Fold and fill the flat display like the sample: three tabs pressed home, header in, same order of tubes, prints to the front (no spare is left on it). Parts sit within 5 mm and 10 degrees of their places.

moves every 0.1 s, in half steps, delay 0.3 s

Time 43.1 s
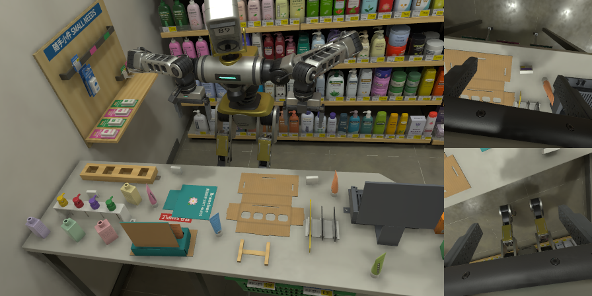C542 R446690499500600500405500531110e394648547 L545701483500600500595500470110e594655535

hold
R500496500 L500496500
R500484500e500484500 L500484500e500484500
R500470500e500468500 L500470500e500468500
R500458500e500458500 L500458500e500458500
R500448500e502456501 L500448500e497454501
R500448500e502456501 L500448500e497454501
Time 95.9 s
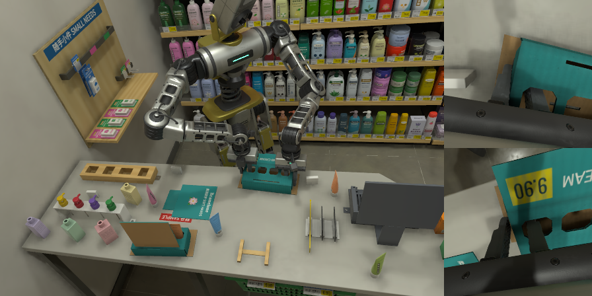C542 R487747473502600506596500473023e419668466 L530754458495598480403501526019e563703534

hold
R501504496502500501497
hold
R501502496500500500497
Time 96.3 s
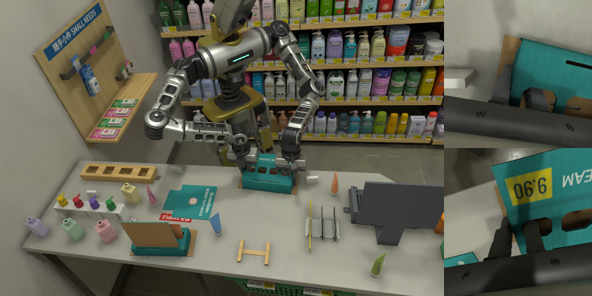C542 R487747473502600506596499473017e418668466 L530754458495598480403501526019e563703534

hold
R501502496501500498497
hold
hold
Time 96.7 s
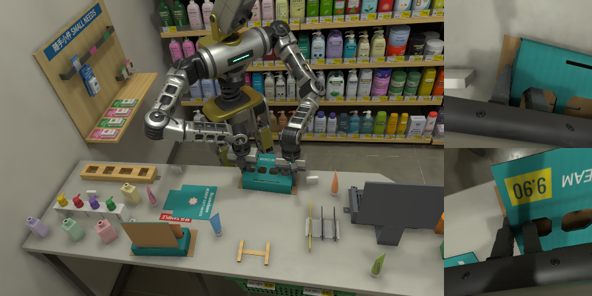C542 R487747473502600506596500473013e419668466 L530754458495598480403501526019e563703534

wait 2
R501506496498500503500
R500510493495500504500
R500512493493498503500
R499514490493498503500
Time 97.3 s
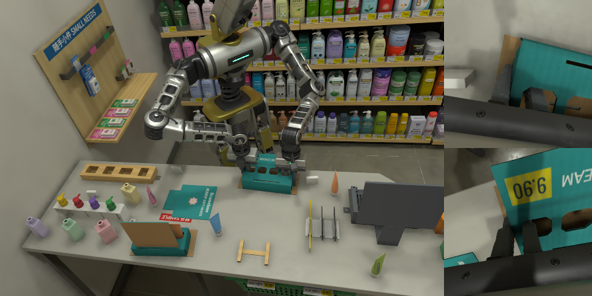C542 R487747473501600505596500472012e419668466 L530754458495598480403501526019e563703534

R500516493493500503500
R500516493493500503500
R500516493496500502500
R502514494497500501500
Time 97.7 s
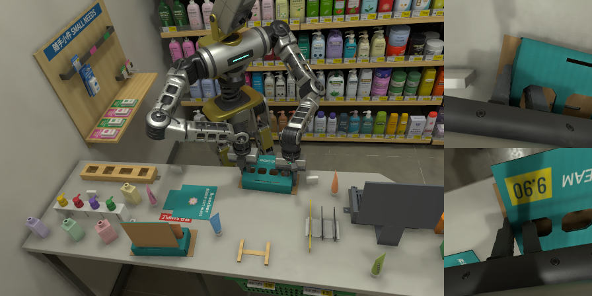C542 R487748472499600500596501473012e420668466 L530754458495598480403501526019e563703534

R501512496 L497538498499498502500
R501510498 L497538498496498502500
R503510499 L497538498493498503500
R503508499 L497538498492500502500
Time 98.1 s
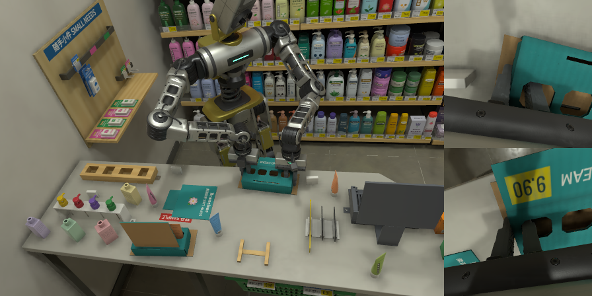C542 R487749472498600496596501473012e421669466 L530754458495598479403501526019e563703534

hold
L497538498499498502500
hold
hold
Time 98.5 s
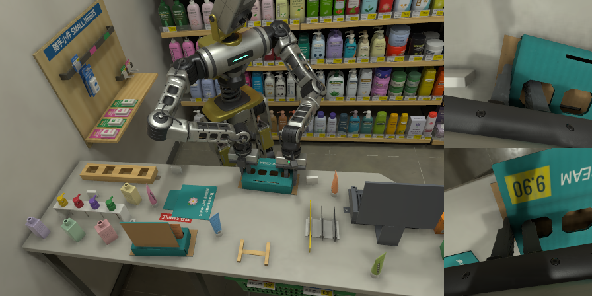C542 R487750472498600496596501472012e421669465 L530754458494597475403501526019e565704536

R503512499500498500497 L498530499
R503516499 L499520497500500500500
R503518499 L501512496
R501516498503500499500 L501502496498500499503
L502496497
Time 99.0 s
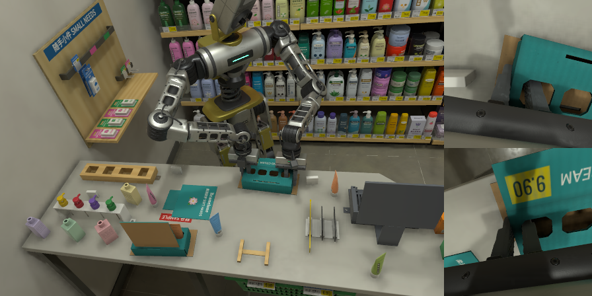C542 R487750472498600496596501473012e422669465 L530753458494597475403501526019e565704536

L503490499503500499497
L508484503517500497500
L507484504529502493497
L503490502522502496500
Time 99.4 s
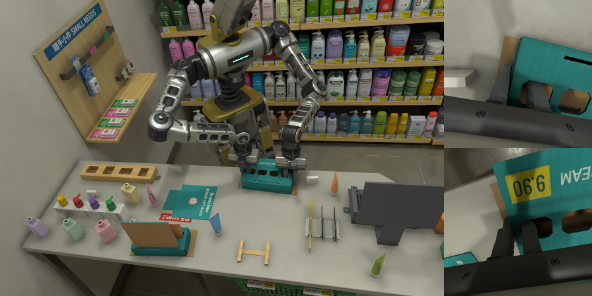C542 R487750472498600497596501473012e422669465 L530752458495597475403501526019e566704536

L502496501508502498496
L503500499503500499500
L501500498500500500496
hold
